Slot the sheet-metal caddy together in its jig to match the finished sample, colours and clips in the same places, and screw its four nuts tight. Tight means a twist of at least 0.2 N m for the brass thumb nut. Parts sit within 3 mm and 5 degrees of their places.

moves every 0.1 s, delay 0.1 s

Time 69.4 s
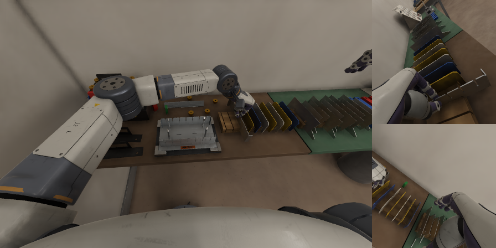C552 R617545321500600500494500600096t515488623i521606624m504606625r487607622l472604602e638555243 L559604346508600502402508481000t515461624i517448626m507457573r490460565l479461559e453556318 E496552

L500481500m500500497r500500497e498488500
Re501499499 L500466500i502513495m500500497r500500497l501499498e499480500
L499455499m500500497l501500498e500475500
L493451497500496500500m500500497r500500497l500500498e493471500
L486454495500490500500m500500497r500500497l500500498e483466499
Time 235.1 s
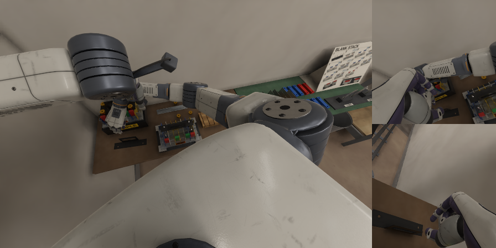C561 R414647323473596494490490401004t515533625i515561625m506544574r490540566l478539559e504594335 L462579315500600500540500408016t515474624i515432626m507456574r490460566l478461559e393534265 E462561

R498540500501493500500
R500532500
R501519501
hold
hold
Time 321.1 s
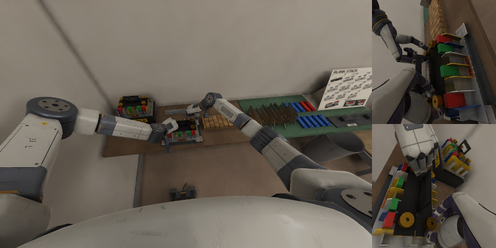C553 R508661379499600501406498535010t514529624i515566625m506544573r490540566l479539559e575604307 L472661361475584548413502450012t515473624i515437625m506456573r490460565l479461559e405568306 E493553

R499500500501547501500m500500497r500500497l501501497 L496500499500547500500i502513496m500500497r500500497l501499497
R499499499501547500500m500500497r500500497l501500497 L496499499500548500500m500500497r500500497l501500497
R499499499501547500500t504512497m500500497l500500498 L495500500499548500500t500487497m500500497l500500498
R499499500501549500500m500500497r500500497l500500498 L494500501499549500500m500500497r500500497l500500498
R499499500501550500500 L494500502499550500500
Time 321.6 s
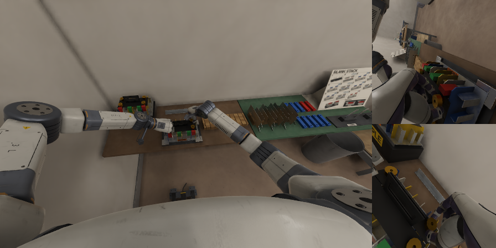C554 R508661379499600501463498593010t514529624i515565625m506544568r490540561l479539555e576615296 L472661361519584551405502531011t515472624i516437625m506457569r491460561l479461555e396568301 E493553

R499499500501529500500t502506499i501494499r500500499 L496499501500529499500t500494498i501507498m500500499r500500499
R499499501501491500500t499500500i500501500m500500501r500500501l500500501 L500500500500491499500t500501500i500501500m500500502r500500502l500500501
R499499500501463499500t500498500i500502500m500500502 L503500498500463500500t500503500i500499500m500500502r500500502
R499499500501453500500t500498500i500504500 L505499498500453500500t500505500i500497500
R500500501500452500500 L505499499500453500500
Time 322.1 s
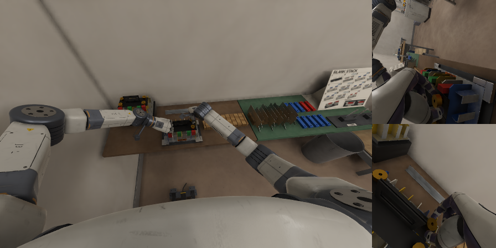C553 R508661379500600502464498593013t514527624i515568626m506544568r490540561l479539555e572617294 L472661361519584551405502532013t515474624i515435626m506456569r491460561l479460554e397570302 E493553

R502500502500453500500i500501500 L505500501500453500500t500501500
R502500502500454501500t501499500m500500502r500500502l500500502 L505500502500454500500
R501499502500454501500t501499500m500499503r500501503l500500503 L505500501500454500500i500498500m500500502r500500502l500500502e519509509
R500498501500454501500t501505500i500495500m500500505r500500505l500500504 L504500501500454500500t500495500i500505500m500500505r499500505l500501505
R498499500500452500500t501505500i500499500m500500504 L503501501500453501500
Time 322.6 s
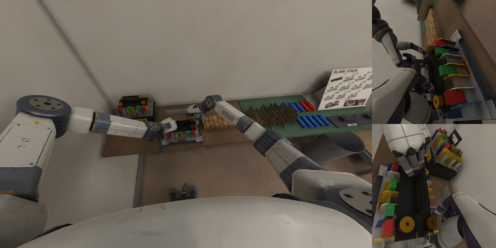C554 R508661379499600501406498535016t514526624i515569626m506543571r490541563l478539557e578605304 L472661361475584548413503450017t515476624i516432626m506456570r491460562l479461556e401566305 E493553

R498499501500466501500 L503500501500466501500t500495500l500500503
R499499501500501501500t500504500 L502501499500501501500t501498500i500503499e502499501
R501500500500533500500t499504499i500494499 L499500498501532500500t502494498i501508497m500500499r500499499l500499499e478484494
R501500498500544500500t500509498i501489498m500500497r500500498l501500498e528520475 L497499497501544500500t503488497i502511497m500500497r500500497l501500497
R499499498500544500500t501512496i501485496r500500497 L497499496500545500500t501486496i501512496l501500497
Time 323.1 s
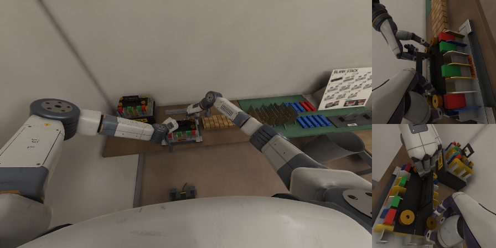C554 R508661379498600500404498529010t514530624i515567625m506544574r490540566l478539559e574603308 L472661361471584547417503444012t515473624i515436625m506456573r490460565l478461559e405569306 E493553

R499499499500544500500i502487496m500500497l501500497e508520478 L497500497499545500500m500500497r500500497l501499497
R499499499501544500500t503513496i502487496m500500497r500500497 L496500498499545500500i502513496m500500497r500500497l501499498
R499499499501546500500m500500497r500500497l500500498 L496499498499546500500m500500497l500500498
R499498499501547500500i501488497m500500497l500500498 L495499499499547499500m500500497r500500497l500500498
R498498500501548500500m500500497r500500497l500501498 L494500500499548499500
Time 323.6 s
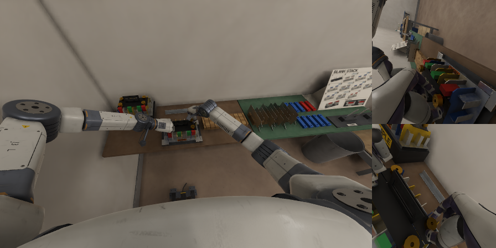C554 R508661378499600501454499589009t514530624i516565625m506544569r491540561l479540555e577613297 L472661361513584553403502522011t515472624i515437625m506456569r490460561l479460555e396566302 E493553

R498498500501545500500t503510497i501490497 L494500500499544500500t500490498i501510497m500500498l500500498
R499498500501515499500t501504499i501496499m500500501r499500500l501500500 L497499499500513500500t500497499i500504499m500500501r500500501l501500500
R499499501501477499500t500499500i500501500r500500502l500499501 L501499498500477500500t500502500i501500500l500500501
R499498500501456499500t500498500i500504500 L504499497500456500500t501504500i501498500
R500499500500452500500i500504500 L505499497500451500500t501504500i500498500
